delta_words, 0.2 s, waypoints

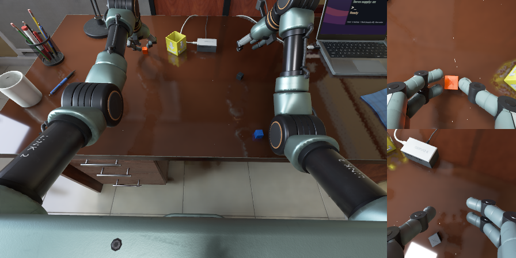R 193 412 593, -21 85 48, 91 0 41, 42, tips 0 -31 145, 12 29 146, -12 29 146. L -205 474 681, -3 87 50, 100 0 7, 20, tips 0 18 143, 12 -19 145, -12 -19 145. Camera 1259, 0 86 51, 100 0 0

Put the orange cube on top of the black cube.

R right 0 open 1t500501500i500500500m500500500 L left 1 down 10 open 14t500508502i500494501m500494501
